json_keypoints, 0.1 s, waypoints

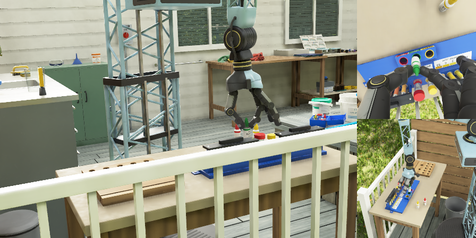R 527 -60 117, 4 5 -100, 59 80 7, 10, tips 0 -18 175, 30 95 176, 0 15 177, -30 95 176. Camera 1372 -1140 432, -72 66 -21, 68 73 -5
{"arm": {"points": [521.9, -66.5, 236.6, 517.7, -72.1, 115.9, 535.5, -48.0, 117.8], "thumb": [0.0, -18.2, 175.4], "index": [30.3, 95.1, 176.0], "middle": [0.0, 15.0, 177.5], "ring": [-30.3, 95.3, 176.0]}}

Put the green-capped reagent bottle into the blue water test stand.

{"arm": {"points": [524.4, -63.2, 226.4, 523.5, -64.4, 106.0, 535.4, -48.4, 107.4], "thumb": [0.0, -10.6, 172.7], "index": [30.3, 95.0, 176.0], "middle": [0.0, 2.3, 172.6]}}
